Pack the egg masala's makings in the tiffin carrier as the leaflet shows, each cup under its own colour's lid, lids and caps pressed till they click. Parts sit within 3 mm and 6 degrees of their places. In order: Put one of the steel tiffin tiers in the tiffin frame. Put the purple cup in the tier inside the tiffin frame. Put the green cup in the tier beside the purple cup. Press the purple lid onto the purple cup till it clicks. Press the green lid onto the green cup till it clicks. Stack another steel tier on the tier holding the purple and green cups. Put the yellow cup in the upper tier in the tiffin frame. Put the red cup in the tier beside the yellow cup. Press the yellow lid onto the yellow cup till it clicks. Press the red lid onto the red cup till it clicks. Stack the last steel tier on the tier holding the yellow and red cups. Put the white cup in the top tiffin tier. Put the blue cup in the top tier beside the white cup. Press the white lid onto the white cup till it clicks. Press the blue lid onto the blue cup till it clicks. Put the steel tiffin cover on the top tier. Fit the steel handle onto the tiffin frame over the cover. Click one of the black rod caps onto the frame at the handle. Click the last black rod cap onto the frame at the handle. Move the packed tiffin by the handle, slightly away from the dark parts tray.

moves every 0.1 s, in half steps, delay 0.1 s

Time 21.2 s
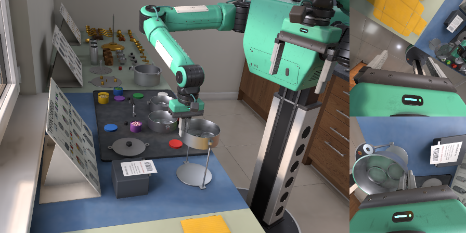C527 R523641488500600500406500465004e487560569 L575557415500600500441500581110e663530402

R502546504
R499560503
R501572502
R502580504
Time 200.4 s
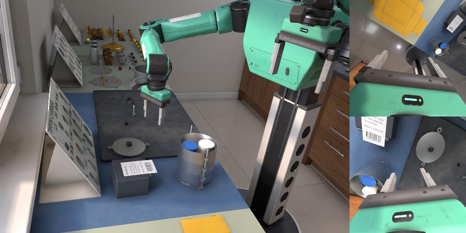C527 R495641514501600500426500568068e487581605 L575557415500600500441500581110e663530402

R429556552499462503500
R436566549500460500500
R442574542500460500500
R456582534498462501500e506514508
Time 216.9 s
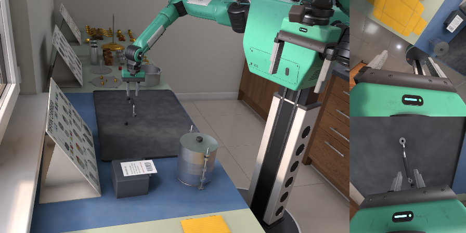C527 R467665620500600500403500476034e517556677 L575557416500600500441500581110e663530402

R506546500
R503550501
R502536499e482510484
R503516501
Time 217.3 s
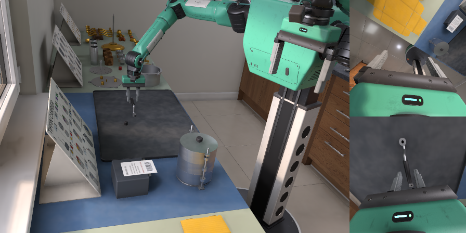C527 R467674620500600500403500476034e514560674 L575557416500600500441500581110e663530402

hold
hold
hold
hold
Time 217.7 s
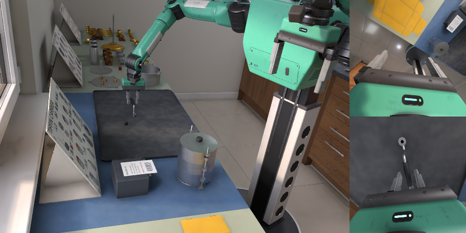C527 R468676620500600500403500476034e513560673 L575557416500600500441500581110e663530402

hold
R501498497
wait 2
R503496501500500500466
hold
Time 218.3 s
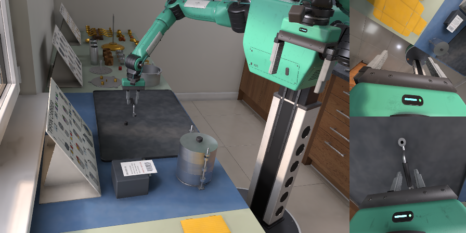C527 R468676620500600500403500476034e513560673 L575557416500600500441500581110e663530402

hold
R502498499
hold
R502488499
R502470499
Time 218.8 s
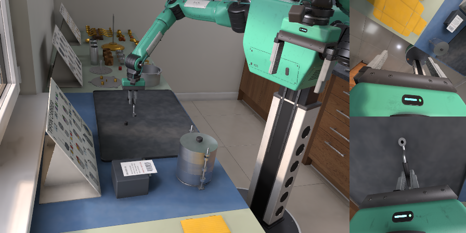C527 R468676620500600500403500476013e513560673 L575557416500600500441500581110e663530402

R502446499
R507422495
R516410480
R527410456
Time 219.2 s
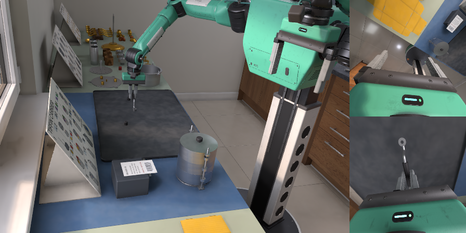C527 R468666619500600500403500476013e517556677 L575557416500600500441500581110e663530402

R537422434
R544436423500498500500
R549448414
R551458409
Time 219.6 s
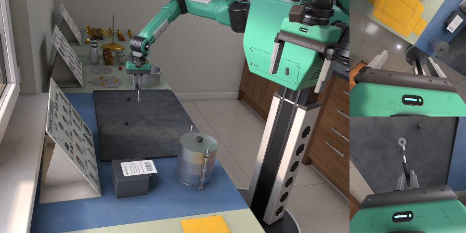C527 R475649607500600500403500475013e519553678 L575557416500600500441500581110e663530402

R554464408
R556468407500498500500
R554468406
R555470403499498498500e447522440
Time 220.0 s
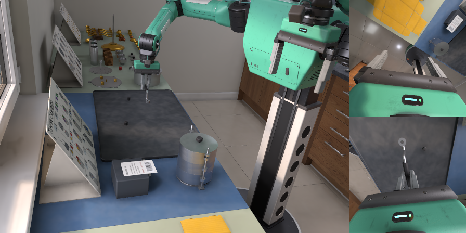C527 R485641588500600500403500475013e512557672 L575557416500600500441500581110e663530402

R555470405e444520430
R555470405e444520424
R556472407500498500500
R556472407
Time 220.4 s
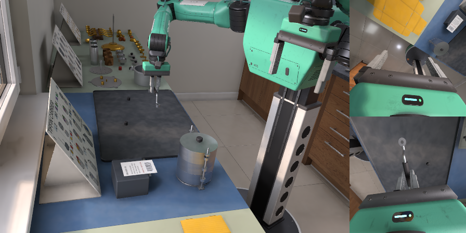C527 R497635568500600500404500474013e501562659 L575557416500600500441500581110e663530402

R555474405
R555476405499498498500
R555478405e459516387
R557480404e465514380
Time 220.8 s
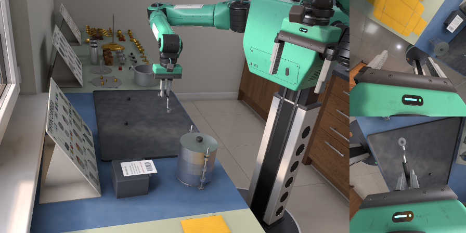C527 R508630548500600500404500472013e490567638 L575557415500600500441500581110e663530402

R555484405e473514379
R557488404
R557492404498498501500
R557496404
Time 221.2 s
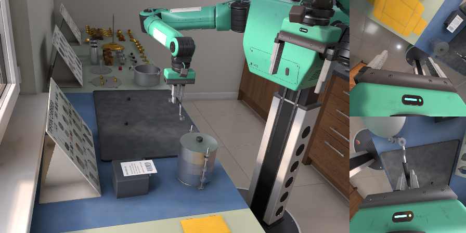C527 R519627527500600501404500472013e484570613 L575557415500600500441500581110e663530402

R555498405499498498500
R556500407499498498500
R554502412
R549506421
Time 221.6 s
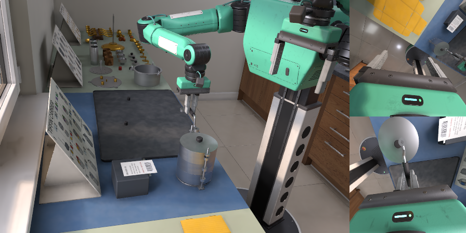C527 R531627506500600501404501471013e485573587 L575557415500600500441500581110e663530402

R538510441
R523514462
R510510483
R503504497
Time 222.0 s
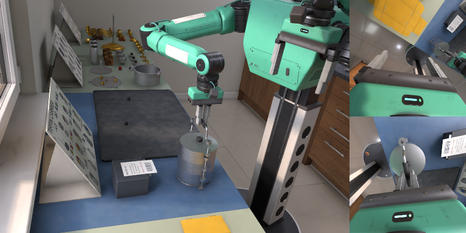C527 R539629492500600501404500470013e490576571 L575557415500600500441500581110e663530402

hold
hold
hold
hold
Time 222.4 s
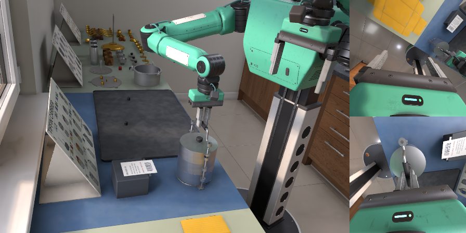C527 R539630492500600500404500470013e490576570 L575557415500600500441500581110e663530402

hold
R500498506
hold
hold
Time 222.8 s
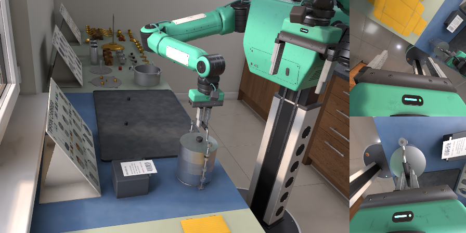C527 R539630492500600500404500470013e490576570 L575557415500600500441500581110e663530402

hold
R499510503
R499522503500502500500
R500528504
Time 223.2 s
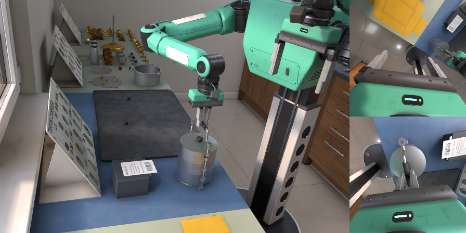C527 R539631492500600500404500470013e490577571 L575557415500600500441500581110e663530402

R502526504
R501530502
R502528499
R500514500
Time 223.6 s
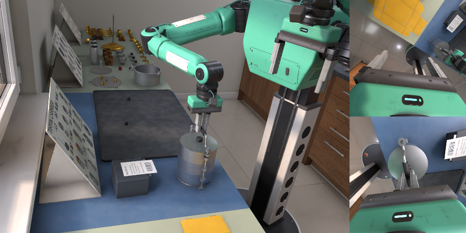C527 R539637493500600501404500471013e491580571 L575557415500600500441500581110e663530402

hold
R500502500
hold
R501498502500500500500
hold
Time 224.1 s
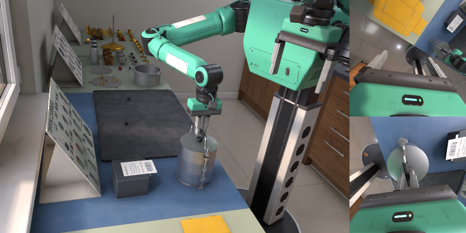C527 R539639493500600501404500471013e491581571 L575557415500600500441500581110e663530402

hold
hold
hold
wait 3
R501498502500500500519
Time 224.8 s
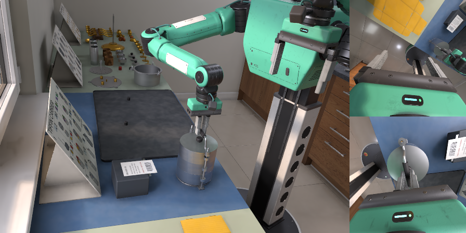C527 R539639493500600501404500471013e491581571 L575557415500600500441500581110e663530402

hold
hold
hold
hold
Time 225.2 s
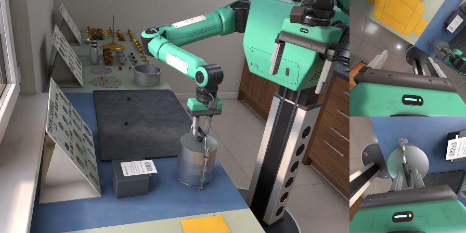C527 R539639492500600501404500471032e491580571 L575557415500600500441500581110e663530402

R499490503498500501500
R499476503
R487464516
R468456537
R448464561
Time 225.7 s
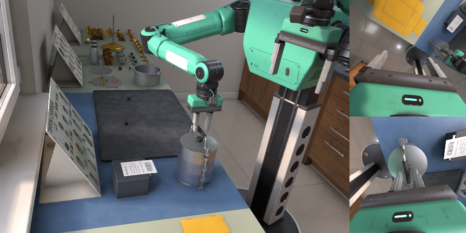C527 R538634493500600500404500471032e490578572 L575557415500600500441500581110e663530402

R433478578
R428494587
R426502588
R427510585
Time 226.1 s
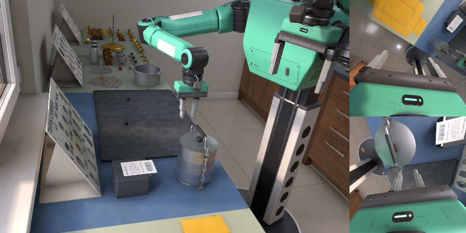C527 R525629508500600500404500471032e485574591 L575557415500600500441500581110e663530402

R425514586
R427520585
R429524584
R431528583e516486589
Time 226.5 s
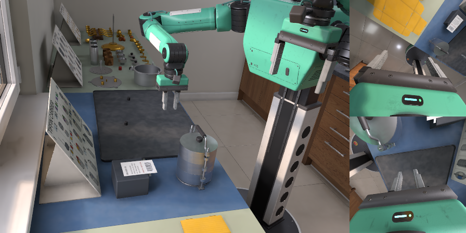C527 R510633526500600500404500471032e485572615 L575557415500600500441500581110e663530402

R431532583
R432536581
R432540581
R433542578499500503500
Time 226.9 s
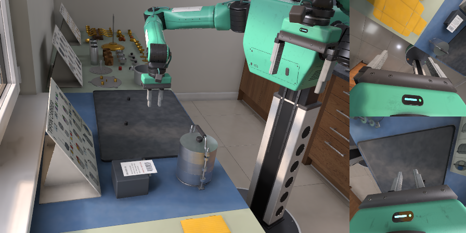C527 R495640543501600500404501471032e489570634 L575557415500600500441500581110e663530402

R435544577
R435546577
R438550574
R440556573e515498526
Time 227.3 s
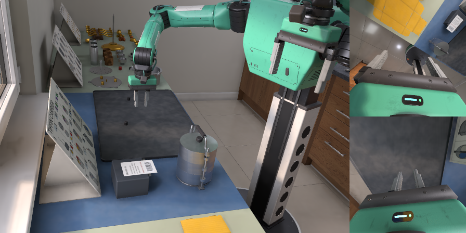C527 R480649559500600500404500471032e495569647 L575557416500600500441500581110e663530402

R443562570e509498516
R449566560e508512508
R461570547e504520498
R475564532
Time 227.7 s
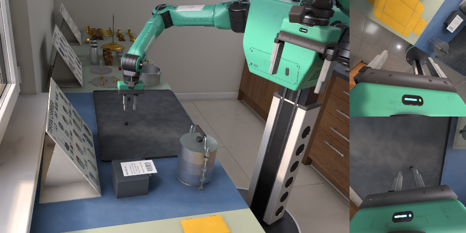C527 R468663573500600500404500471032e498569652 L575557416500600500441500581110e663530402

R488546514
R498526505
hold
hold
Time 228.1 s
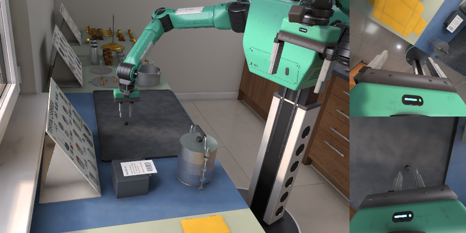C527 R464674578500600500404500471032e498573651 L575557416500600500441500581110e663530402

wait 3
R502498499
hold
R504498498
hold
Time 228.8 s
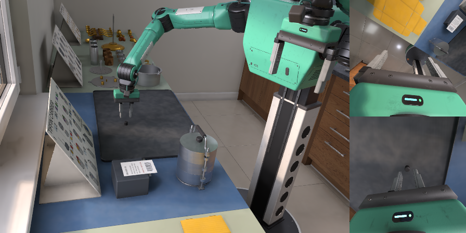C527 R464674578500600500404500471032e498573651 L575557416500600500441500581110e663530402

hold
R503516501
R503534501
R503544503
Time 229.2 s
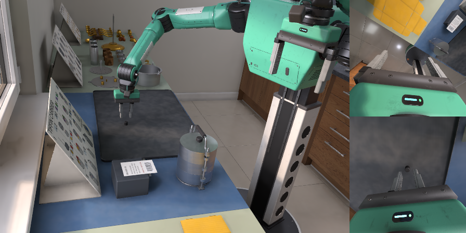C527 R464675577500600500404500471032e498573651 L575557416500600500441500581110e663530402

R503540501
R503524501
R502508499
hold
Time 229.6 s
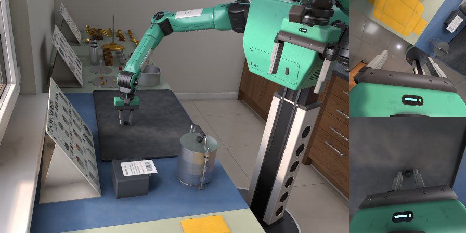C527 R465683577500600500404500471032e498577648 L575557416500600500441500581110e663530402

hold
R503498501500500500468
hold
hold
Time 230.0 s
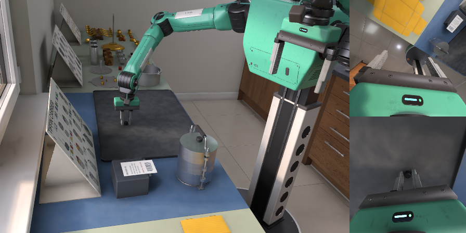C527 R465683577500600500404500471016e498577648 L575557416500600500441500581110e663530402

hold
R501494502
R500480500
R502462499
R503436497
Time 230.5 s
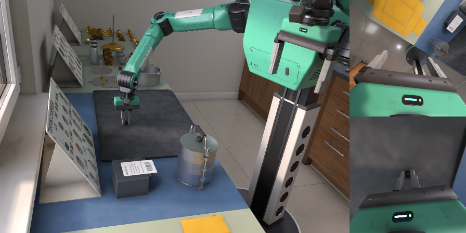C527 R464682578500600500404500471016e498576649 L575557416500600500441500581110e663530402

R508416492
R522408475
R538412456
R548422439
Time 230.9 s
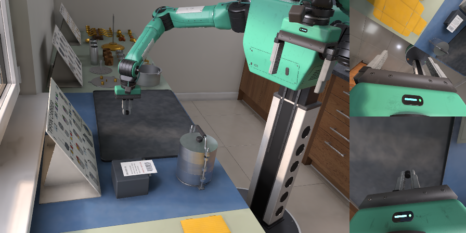C527 R466666575500600500404500471016e499571653 L575557416500600500441500581110e663530402

R555436429e480494467
R559446423e474498454
R562450422e473504446
R566456420e473508440
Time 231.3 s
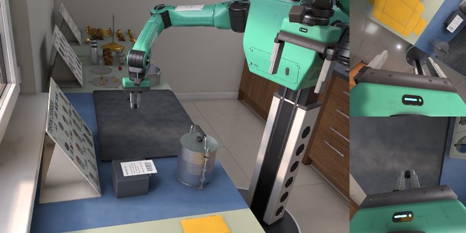C527 R477652561500600500404500471016e495569648 L575557415500600500441500581110e663530402

R567460417
R565462418
R565462416
R567462417
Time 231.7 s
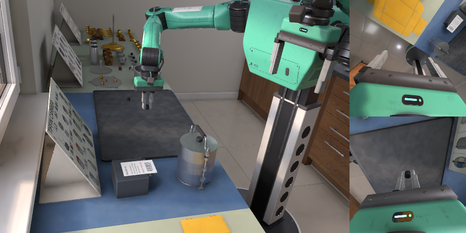C527 R491643544500600500404500471016e490571635 L575557415500600500441500581110e663530402

R567464417
R567466417499500498500e482504406
R565468418
R565470418
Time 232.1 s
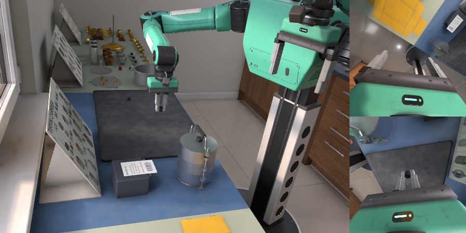C527 R505636526500600500404500471016e485572616 L575557415500600500441500581110e663530402

R568470415
R569476417
R569480417
R568486415
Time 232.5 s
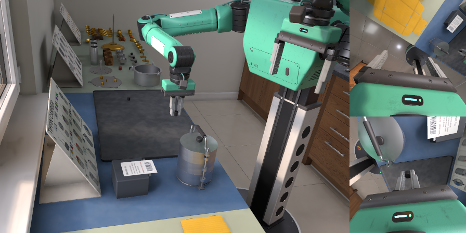C527 R518630508500600500404500471016e485573594 L575557415500600500441500581110e663530402

R568490415
R569496417
R567500417
R563506423499500498500
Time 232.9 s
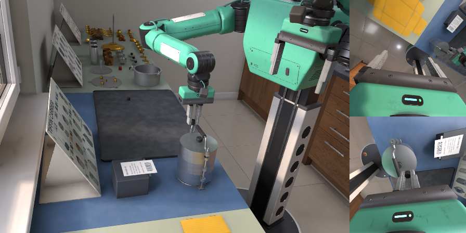C527 R533628489500600501404500471016e489575571 L575557415500600500441500581110e663530402

R554510434
R538516456
R521516478
R510510493
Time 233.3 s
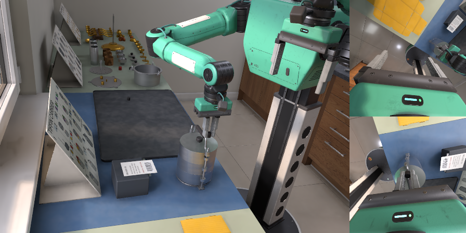C527 R544631474500600501404500471016e497577555 L575557415500600500441500581110e663530402

hold
R501500502
hold
R501502502
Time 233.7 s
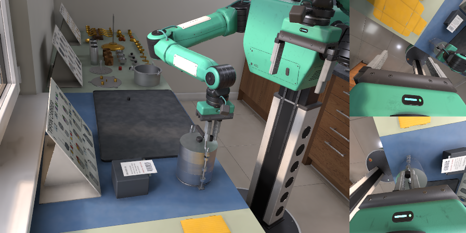C527 R545632473500600500404500471016e498578553 L575557415500600500441500581110e663530402

R501518502
R501534502
R501538502
R501532502
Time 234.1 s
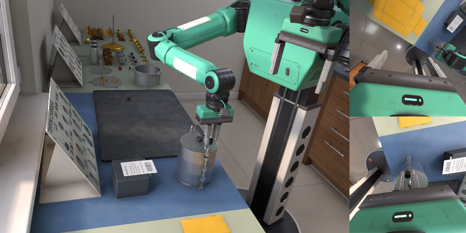C527 R545636473500600500404501471016e499580553 L575557415500600500441500581110e663530402

R502526504
R502522504
R500528504
R500536504
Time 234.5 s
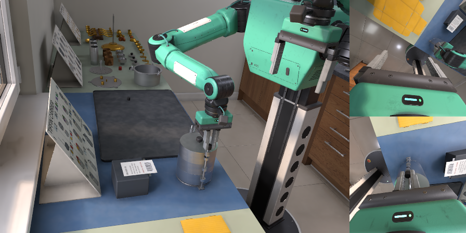C527 R545641473500600500404500471016e499582553 L575557416500600500441500581110e663530402

hold
R498524510503500501500
R497506512
R497498512
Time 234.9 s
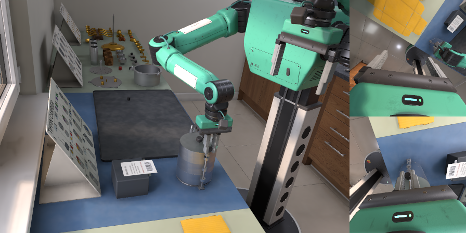C527 R546644472500600500404500470016e500583553 L575557415500600500441500581110e663530402

R498496510
hold
hold
R497484508
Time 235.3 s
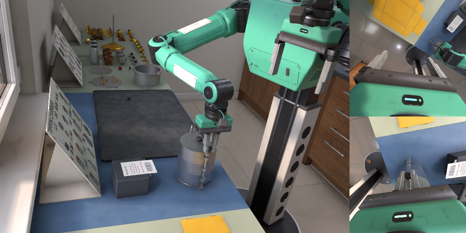C527 R545643472500600499404500470016e500583554 L575557415500600500441500581110e663530402

R497472508
R499460507
R500456504
R501462502
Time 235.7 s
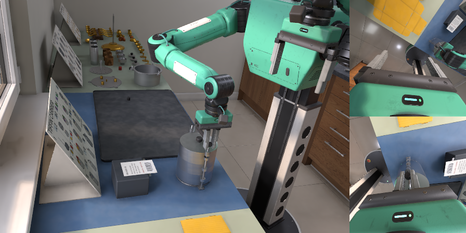C527 R545639473500600500404500471016e499581554 L575557415500600500441500581110e663530402

R501470502
R501482502
hold
hold
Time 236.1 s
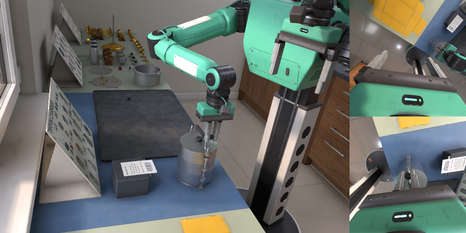C527 R545633473500600500404500471016e498578553 L575557415500600500441500581110e663530402

hold
hold
hold
R500500504
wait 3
R501498502496500506500
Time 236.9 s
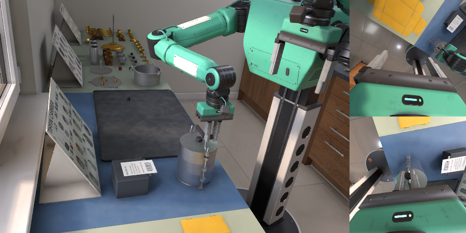C527 R545633473500600500404500471016e498578553 L575557415500600500441500581110e663530402

R502498499492500512500
R501498497490500517500
R501500497490500517500
R501514497
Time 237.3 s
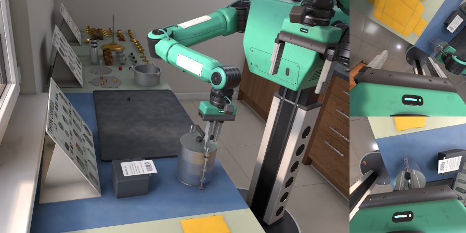C527 R545633472491599495405490471016e498577552 L575557415500600500441500581110e663530402

R501530502
R499534503
R499530503
R502526504
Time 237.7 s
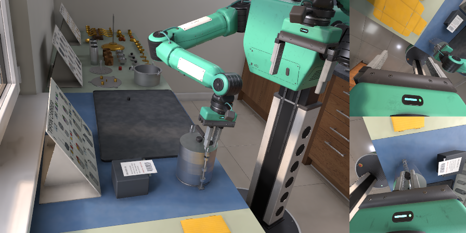C527 R545639472488599493405487471016e499579552 L575557415500600500441500581110e663530402

R502522504
R499518503
R500518504501500502500
R500516504
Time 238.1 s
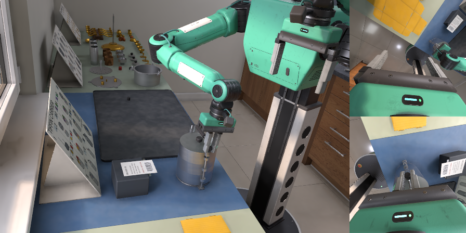C527 R545643472489599493405487471016e500581552 L575557415500600500441500581110e663530402

R499520503
R499522503
R499520503
R499510503
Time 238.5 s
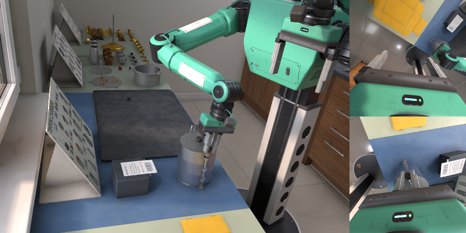C527 R545644472487599493405486471016e500581552 L575557416500600500441500581110e663530402

R497500503
R497498503
hold
hold
